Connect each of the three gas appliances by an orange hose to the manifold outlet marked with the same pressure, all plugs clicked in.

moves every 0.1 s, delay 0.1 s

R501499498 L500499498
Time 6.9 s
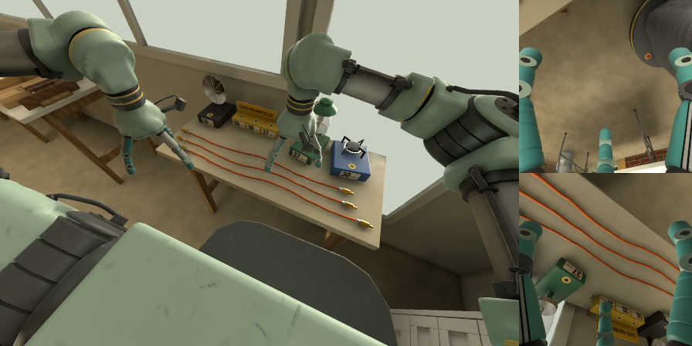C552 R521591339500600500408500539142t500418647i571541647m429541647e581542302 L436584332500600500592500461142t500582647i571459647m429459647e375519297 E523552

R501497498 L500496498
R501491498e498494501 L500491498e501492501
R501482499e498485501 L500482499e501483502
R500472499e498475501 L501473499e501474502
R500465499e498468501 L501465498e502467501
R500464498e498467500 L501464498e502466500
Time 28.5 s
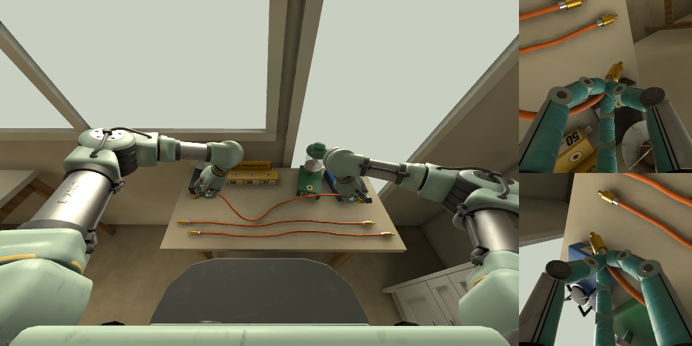C548 R588637348549587506414547521002t500493645i510503647m491502647e613572302 L450637353451587500415453475002t500507645i510497647m491497647e419562323 E500548

R475480501510516518500t500508496i483493490m517493490 L551480515509487481500m510503495
R476482502511516518500t500503498i488496494m511496494 L549483516509487481500t500496498i489504494m511504494
R476484504511516519500t500502499i490497495m510497495 L548485517510487481500t500495497i487505493m513505493
R478487506511516519500i489497495 L546487518510488482500t500494497i486505492m514505492
R478489507510516519500t500504498i488496494m512496494 L545489519510487482500t500493497i485506492m515506492
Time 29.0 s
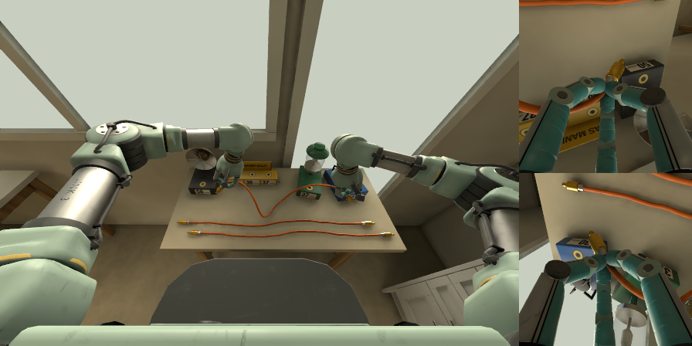C548 R579632349531595509413524542003t500492645i510503648m491503647e616570300 L468632359471596505413476457003t500508645i510497647m490497648e423560324 E500548

R479491508510516518500t500505498i486495493m513495493 L544491520510488481500t500492496i484506491m516507491
R479492509510516518500t500506497i485495492m514495492 L542493521510487481500i483507490m517507490
R481494510511516518500i484494491m515494491 L539494522510487481500t500491495i482508489m518508489
R481495511511516518500t500507496i483493490m516493490 L537495522510487481500t500490494i481508488m519508488
R482497512511516518500t500506497i485494492m515494492 L535497523510487482500t500493496i485506491m515506491
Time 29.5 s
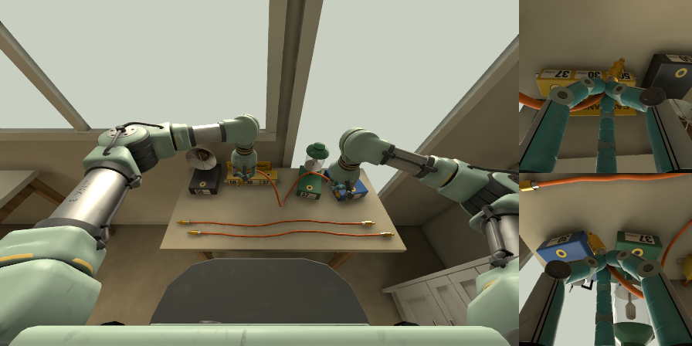C548 R571629353510598518422496562002t500493645i510503648m491502647e619571297 L485630367493599514419503441002t500508646i510497647m490497647e427562325 E500548

R483499514511516519500t500503499i489497495m510497495 L533499523510488482500t500497498i490503495m510503495
R484501515511516519500 L531501524510487482500
R486503517511516518500 L529503524510488481500
R487505518511516518500t500504498i487496494m512496494 L527505525511487481500t500495498i488504494m512504494
R487507519511516518500t500505498i486495493m513495493 L524507525511487481500i487505493m513505493
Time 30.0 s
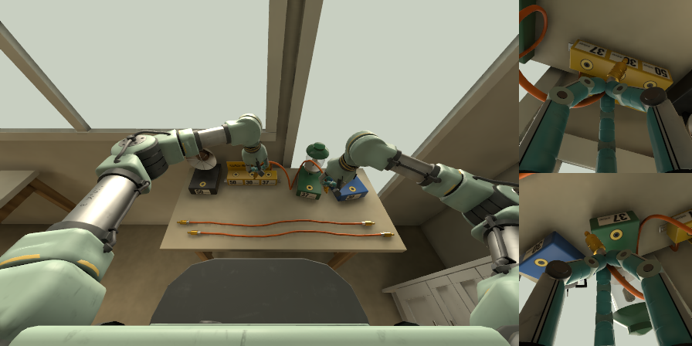C548 R564630360490594533443467575003t500493646i510503648m491503648e621577292 L500630379515595529436531430003t500508645i510497647m490497648e430570324 E500548

R488510520511516519500t500503498i488496494m511496494 L521510525510487481500t500494497i486505493m514505492
R490513521511515518500 L519513526510488482500t500493497i485506492m515506492
R491517523510515517500 L516518526509488483500t500492496i484506491m516507491
R493521523509512514500 L513522526509490485500t500491495i483507490m517507490
R495524521506509510500t500505498i486495493m513495493 L508524523506493490500t500496498i488504494m512504494
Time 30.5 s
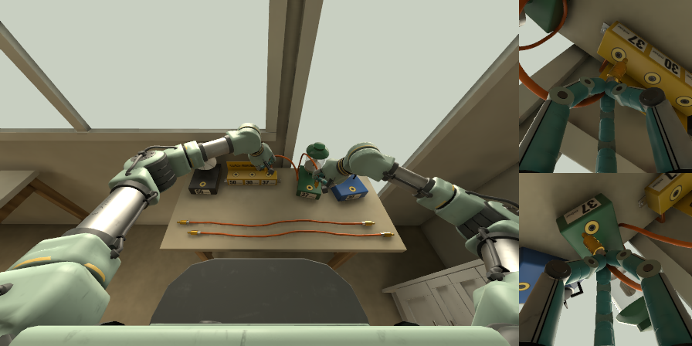C548 R560636370477585548469447579003t500492645i510503648m491503648e620586288 L508636390530585544457553426002t500507646i510497647m490497648e433580322 E500548

R497523517m514495493 L504523518t500497498i490503495m510503495
R497516510t500506497i484494492m515494492 L501515511i489503495m511504495
R498508505t500503498i488496494m511496494 L500508504t500495498i488504494m512504494
Lt500494497i487505493m513505493
Li486505492m514506492
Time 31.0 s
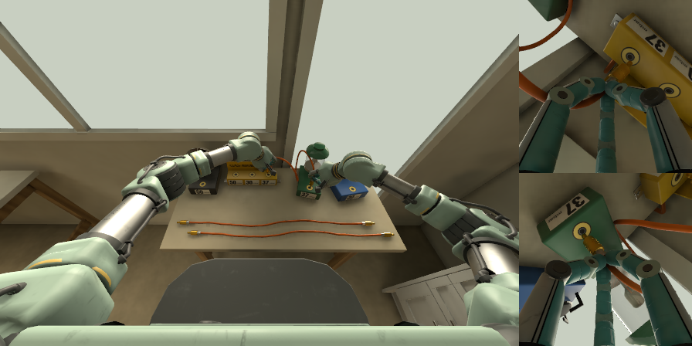C548 R559642374475582552475443578003t500492645i510502648m491502648e617590288 L509642395532582547462557427003t500508646i510497647m490497648e437585320 E500548

Rt500504498 Lt500493496i485506491m516506491
Rt500505498i486496493m513496493 Lt500492496i484507491m517507491
Rt500506497i485495492m514495492 Lt500491495i483507490m517507490
Rt500507497i484494492m515494492 Lt500490495i482508489m518508489
Rt500504498i488497494m511497494 Lt500490494i481508488m519508488
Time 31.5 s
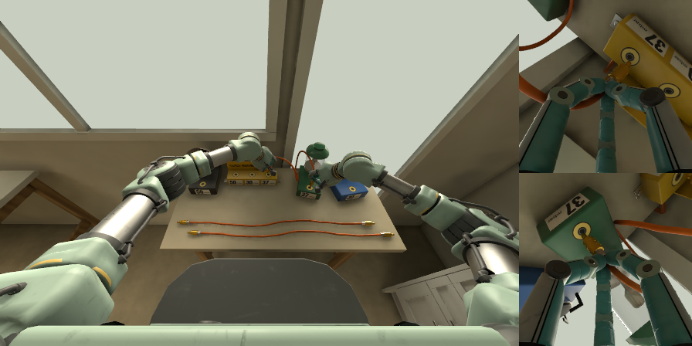C548 R559642374475582552475443578002t500492645i510502648m491502648e617591288 L509643395532582547462557427002t500508646i510497647m491497648e437585321 E500548

Lt500489494i480509488m520509487
Lt500488493i479509487m521510486
Ri487496494m512496494 Lt500489494m520509487
R499498498501500500500t500505498i486495493m513495493 L499498498501500499500t500493496i485506492m515506491
R499501497503500502500t500506497i485495492m514495492 L499500496503500498500t500497498i490503495m510503495
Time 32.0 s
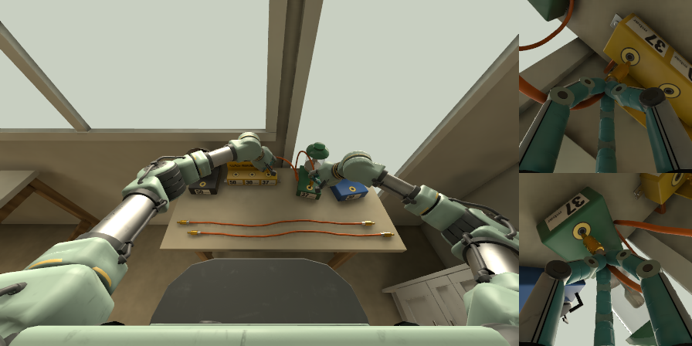C548 R559642374475582552475443578003t500492646i510503648m491502648e617591288 L509643395532582547462557427002t500507646i510497647m491497648e437585321 E500548

R499503495505500503500i484494491m515494491 L500503493505500496500
R499506494506500504500t500503498i488496494m511496494 L500506492506500496500t500495498i488504494m512504494
R499506495506500503500 L500507492506500496500t500494497i487505493m513505493
R500505498 L500505496t500493497i486505493m514505492
R500505501t500504498 L500505499t500493496i485506492m515506491
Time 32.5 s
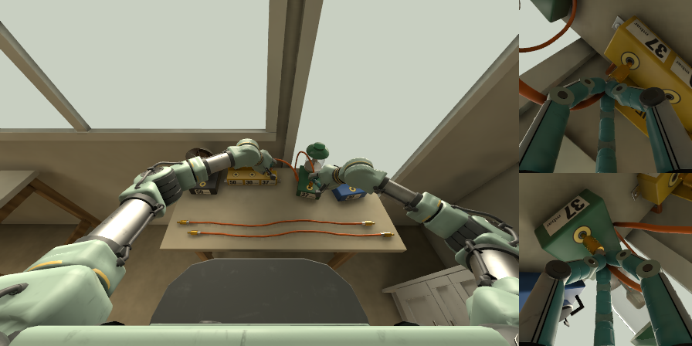C548 R559644373472578556477438575003t500492645i510502648m491502648e619593285 L510644393535578552464563431003t500508646i510497647m490497648e434588319 E500548

R500504503t500505498i486496493m513496493 L499503503501500499500t500492496i484507491m516507491
R500504503t500506497i485495492m514495492 L499503503t500491495i483507490m517507490
R500503502t500507497i484494492m515494492 L499503503t500490495i482508489m518508489
R500502501i484494491m515494491 L498502501t500489494i481508488m519508488
R499503498t500503498i488496494m511496494 L498503497t500491495i483507490m517507490
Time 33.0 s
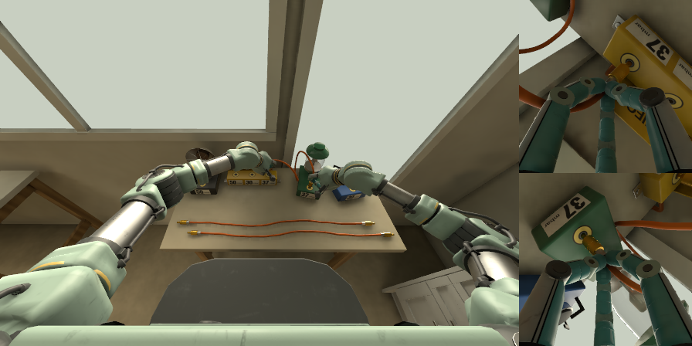C548 R559646375472577557477437574002t500493645i510503648m491503648e618594284 L510646394536577553465564431002t500507646i510497647m490497648e434590318 E500548

R500506496 L497505495t500496498i488504494m512504494
R500509495i488496494 L496508494t500497498i489503495m511504495
R500511495t500504499 L496510495
Rt500504498i487495493m513495493 L497510496t500496498i488505494m512505494
Rt500504498i486493492m514493492 Lt500495498i487506493m513506493
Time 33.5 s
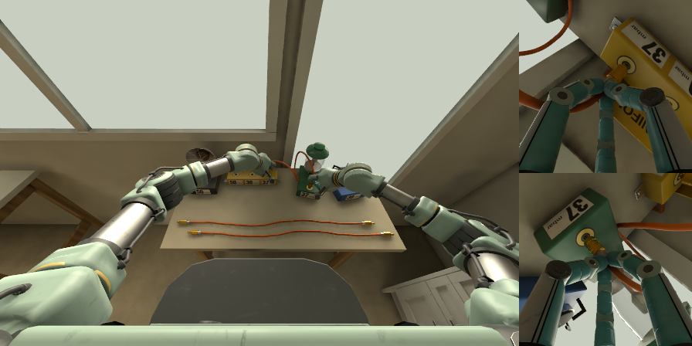C547 R560648374472577558477436574002t500494645i510504648m491504648e618595284 L509648394537576554466565432002t500506645i510496648m491496648e434592318 E500548

Rt500505497i485493491m515493491 L498507498t500495498i486507492m514507492
Ri484492491m516492491 Lt500495497i485507491m515508491
Rt500506497i483492490 Lt500494496i484508490m516508490
Rt500501499i489495494m511495494 Lt500493496i483509490m517509489
R500505498 L498504498t500492496i482509489m518510489
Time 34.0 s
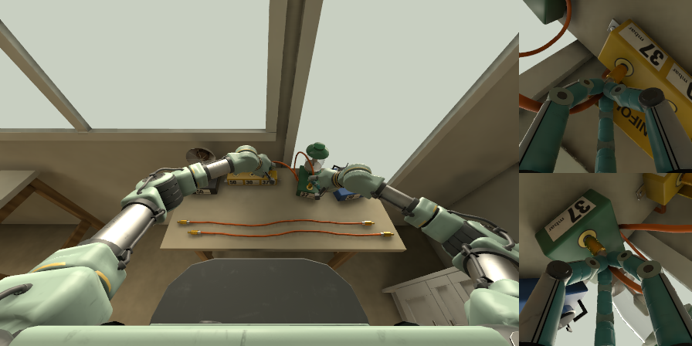C547 R560648375472576558478436573001t500494644i510504648m491504648e618596284 L509649394537576554465565432001t500506645i509496647m491496648e434592318 E500548

R500510497 L497508499t500492495i481510488m519510487
R500515496t500502500i487494494m512494494 L497513498t500491495i480510488m520510487
R500519495t500503499i486493493m513493493 L496518498t500496498i486507492m514507492
R501523495t500504499i485492492m514492492 L496523496t500499500i490505495m510505495
R501526495t500503498i484490491m515490491 L495526496
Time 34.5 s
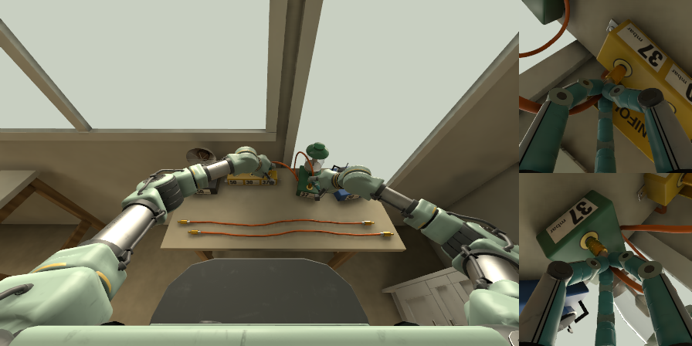C547 R560650375472576559478435573001t500496644i510506648m492506648e618596285 L509650395537575554466565433001t500504644i509494647m491494648e434593318 E500548

R502528495i485490491 L496527496i488508494m512508494
Rt500498501i489492494m510491494 L496526497t500499499i487510493m513511492
R501521496 L498519498t500498499i485512492m513513492
R500517498 L498515499t500501500i489510494m510511494
Rm510489494 Lt500501501
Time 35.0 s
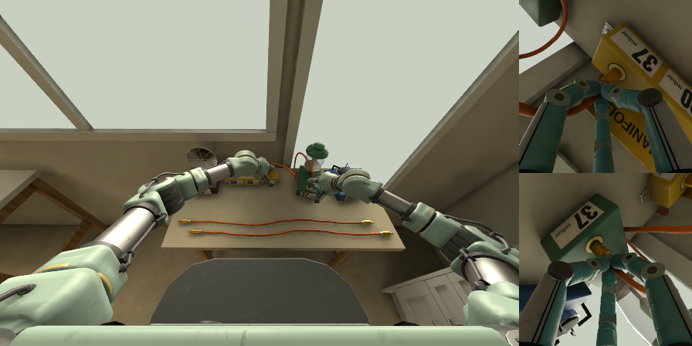C547 R561652375471575560478434572005t500496644i509511648m492510648e618598285 L509653395538574555466567433004t500503643i509490648m492489648e435595319 E500548

Ri489488494
hold
R500501502500500500500 L500501502500500500500
hold
Lt500499499i488511493m511511493
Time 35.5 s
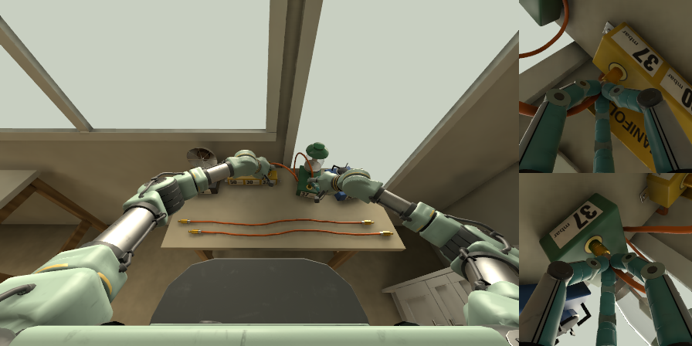C547 R560651375471574560478434572004t500496644i510509648m491508648e618598284 L509652395538574555467567434003t500504644i510492648m491491648e435595318 E500548

Rt500501500i488490494m512491494 Lt500498499i486509493m512510493
Rt500502499i487492494m512492494 Lt500497498i485508492m513509492
R501505499m512493494 Lt500496498i484509492m514509492
R501502499t500503498i486492493m513492493 L499503499t500495497i483509491m516510491
R501500499t500503498i485491492m514492492 L498500499t500494497i482510490m517510490
R501499499t500504498i484491491m515491491 Lt500497499i487507493m513508493
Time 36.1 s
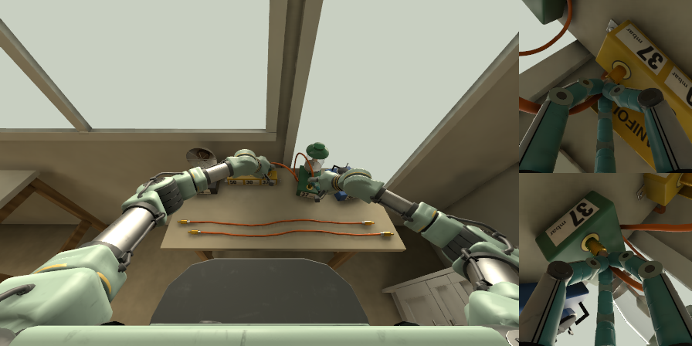C547 R560650375470574561479433571001t500495644i510506648m492505648e618598283 L509651394538574556467567434001t500504644i509495648m491494648e434595317 E500548

Lt500499500i489505495m510506495
Rt500501499i489494494m510495494
Lt500499499
Lt500498499i488505494m512506494
Rt500502499i487494494m512495494 Lt500497498i487506493m513507493
Rt500503499i486494493m513494493 L499501499t500496498i486507492m514508492
R501498499t500504498i485493492m514494492 L499499499t500495497i485507491m515508491
R500496499t500505497i484492491m515493491 L498496499t500494497i484508491m516509491
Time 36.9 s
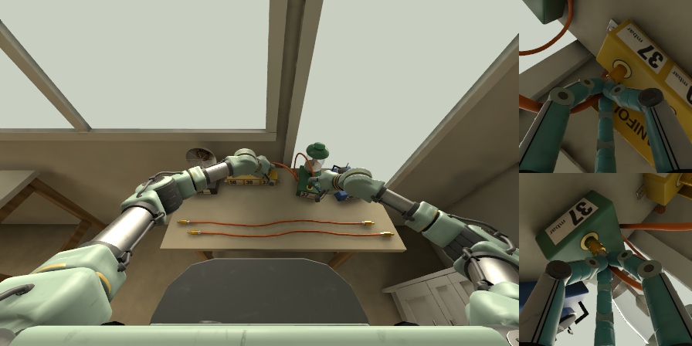C547 R560650374471574560478434572001t500494645i510504648m491503648e619597282 L509650394538574555466567433001t500505645i510496648m491495648e433594316 E500548

R500495499t500506497i483492490m516492490 L498495498i483508490m517509490
Ri482491490m517492490 Lt500498499i488505494m511506494
Rt500503498i487495493m512495493 Li489504494m511505494
Rt500502499i488496494m511497494 Li488504494
Lt500496498i487504493m513505493
R500497498t500503499i487496494m512496494 Li486505492m514506492
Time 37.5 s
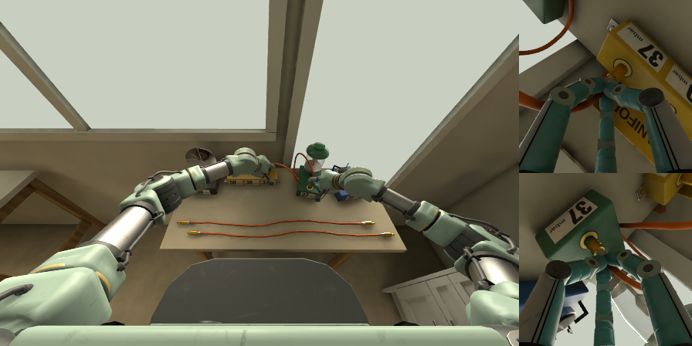C548 R560649373471575560478434572002t500493645i511503648m491502648e619596281 L509650393538575555466566433002t500506645i510498648m491497648e433594316 E500548

Ri487495493 Lt500495497
Rt500499499i492498495m507499495 L499498498t500500498i491502494m509503494
R500498498t500491501i501503498m498504498 Lt500509500i501496497m499497497
Rt500486501i507507498m491508498 L499499498t500514502i508492499m492493499
R500499498t500487502i507508499m491509499 Lt500514502i508491499m491492499
Ri507508499 L499498498i508492500m491493500
R499498498i504504500 L498498498t500503500i504496500m496497500
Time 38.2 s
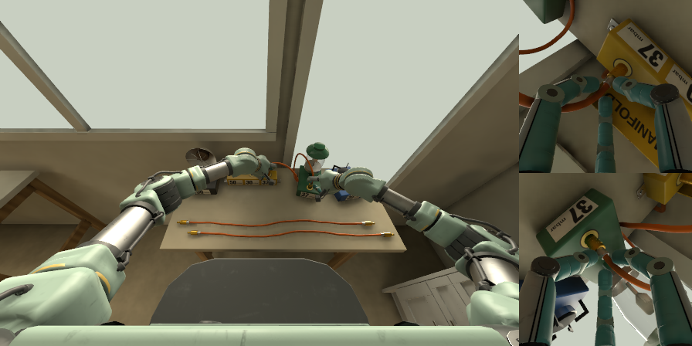C548 R560649373471575560478434572025t500479646i518510646m483510646e619596282 L509650393538574555466566433025t500521646i518490646m483490646e433594316 E500548

R500491496i501501500m499501500 L497491496i501499500
R502482493 L494483492m500501500
R505470488499499499500i499499500 L490471487499501501500
R506462484498498497500 L487463483498502503500
R508459483495494492500 L484459481496505508500
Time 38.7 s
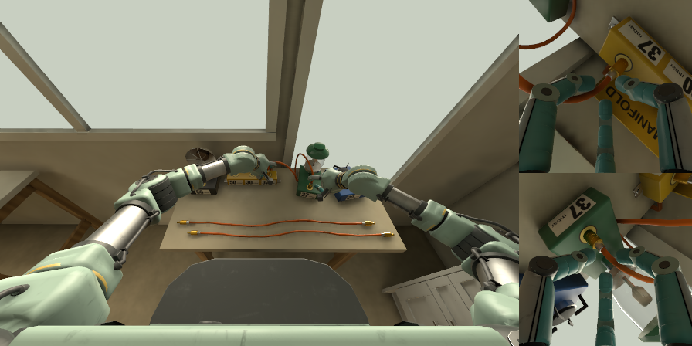C548 R561644371471575559478434572027t500478647i519511646m482511646e621594280 L507645391537575555466566433027t500521646i519489646m481489646e430593316 E500548

R508461483492491487500 L483460480493508513500
R509466484490487483500 L481465480491511517500
R510470484488486482500 L480470479490512519500
R511474484488486481500 L477475478489512520500
R512478483488486481500 L476478477489512520500
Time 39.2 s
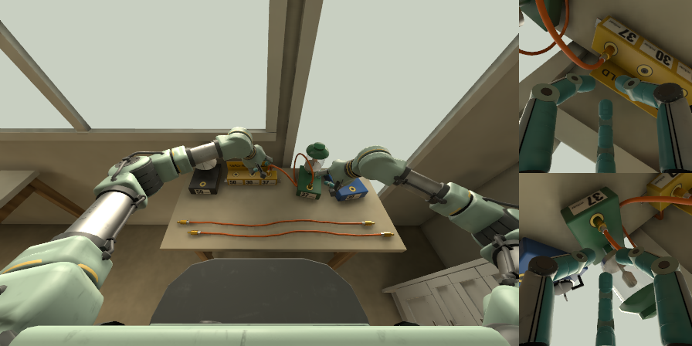C548 R565631365478585547458448574027t500478647i518511646m482511646e625583284 L500632384528585544447552433027t500521646i519489646m481489646e424581320 E500548

R512481482488486481500 L474481476489512520500
R512484481488486481500 L473484475490512519500
R512488481488486481500 L471488474490512519500
R513491481488486481500 L469491473490512519500
R514494482488486481500 L468494473489512520500
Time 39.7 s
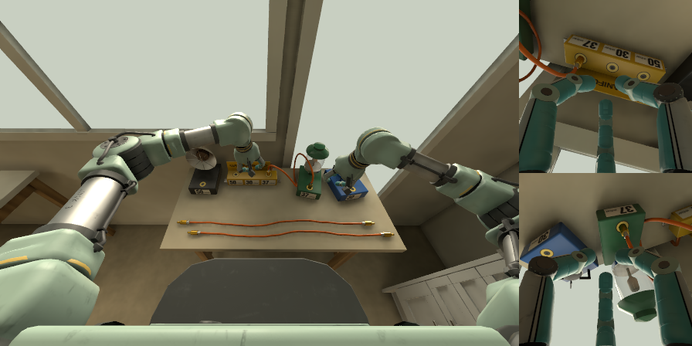C548 R571626358494595531434473570027t500478647i518511646m482511646e624574290 L490626374511595528427527437027t500521646i519489646m481489646e422568323 E500548

R516497481488486481500 L467497472489512520500
R516500481488486481500 L466500472489512520500
R517503480488486481500 L464503471490512519500
R517505480488486481500 L463506470490512519500
R517508480488487481500 L462508470490512519500
